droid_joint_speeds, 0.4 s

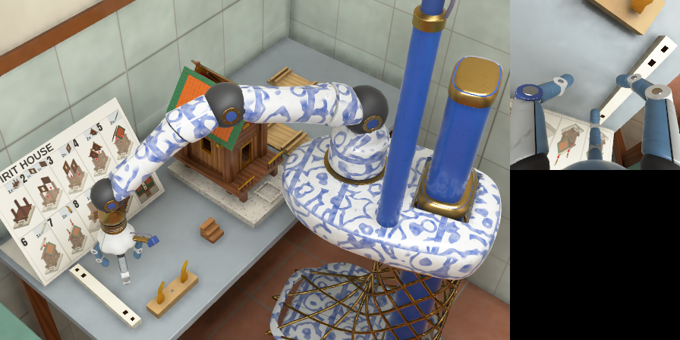R joints -38 68 7 59 -8 52 -25, 512 404 64, 0 1 -100, 33 94 1, 71, tips 0 -44 147, 38 22 146, -37 22 146. Torso joints 573. Base. Camera -176 1205 1408, 27 -65 -71, -92 -39 0

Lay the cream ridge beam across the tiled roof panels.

[0.01, -0.01, 0.00, 0.02, 0.00, -0.01, 0.00, 0.50, 0.000, 0.000, 0.000, 0.000, 0.000, 0.000, 0.000, 0.000, 0.000, 0.000, 0.042, 0.162, 0.000]
